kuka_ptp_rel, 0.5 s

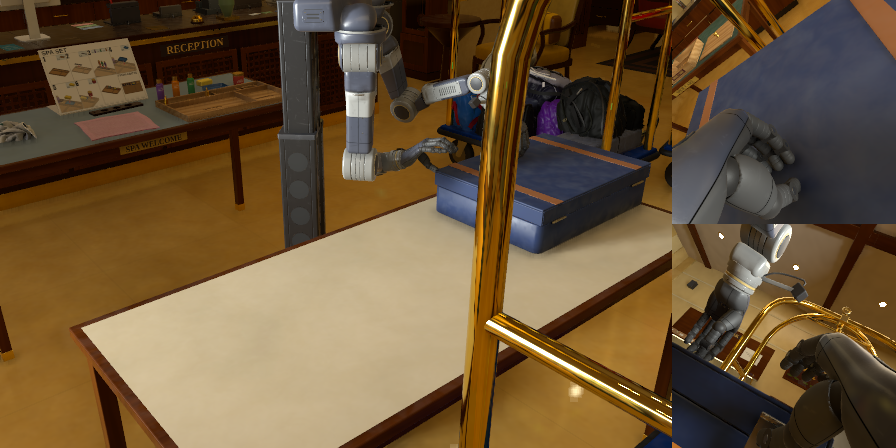R joints -91 5 6 61 -102 -112 110, 322 9 137, 89 -33 -32, 30 -11 95, 69, tips 15 5 125, 21 89 126, 4 89 125, -13 90 122, -28 92 108. L joints 25 28 -53 95 20 -74 5, 506 51 146, 0 0 -100, -87 49 0, 15, tips 15 -32 123, 21 -62 124, 4 -63 124, -12 -64 122, -28 -67 109. Torso joints 682. Base. Camera 238 -1960 866, -12 89 -43, 99 12 -2

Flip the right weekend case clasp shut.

R: PTP_REL {A1 0.75, A2 -1.38, A3 0.33, A4 1.65, A5 -0.94, A6 1.27, A7 0.05}
R: GRIP(69.8)
L: PTP_REL {A1 -0.09, A2 -0.10, A3 -0.05, A4 -0.10, A5 -0.14, A6 0.15, A7 0.08}
L: GRIP(9.6)
L: SET_thumb({thumb_x -0.3, thumb_y 2.3, thumb_z 1.3})
